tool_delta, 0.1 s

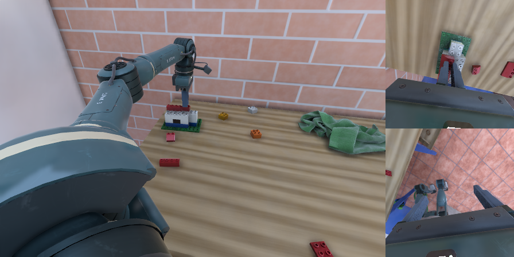R 420 168 -154, 0 100 0, 59 0 -81, 110. L -29 345 684, 0 100 0, -15 0 -99, 8. Base. Head 54 34. Camera 446, 0 57 82, 100 0 0

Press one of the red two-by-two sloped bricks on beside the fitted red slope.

L500500505500500500492 B500500500
